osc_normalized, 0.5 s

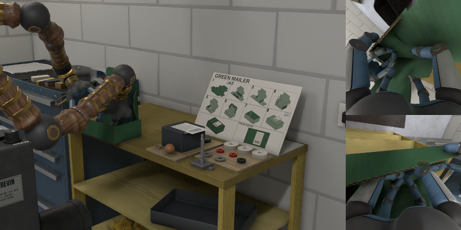R 753 -4 20, 10 49 -87, 59 67 45, 11, tips 0 -12 174, 19 0 178, 0 19 179, -16 3 177. L 758 111 50, 12 -74 -66, -11 66 -75, 75, tips 0 45 178, 93 -1 182, 0 -50 179, -57 -16 181. Base. Camera -244 -1490 573, 64 72 -27, 74 -67 0

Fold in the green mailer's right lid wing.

[-0.003, 0.003, -0.046, 0.000, 0.000, 0.000, 0.66, 0.000, -0.057, 0.025, 0.000, 0.000, 0.000, 0.000, 0.000, 0.000, -0.028, -0.024, 0.016, 0.000, 0.000, 0.000, 0.000, 0.000, 0.000, 0.22, 0.000, -0.044, -0.008, 0.018, 0.082, -0.017, 0.000, 0.000, 0.000, 0.000, 0.000, 0.000, 0.000, 0.000, 0.000]
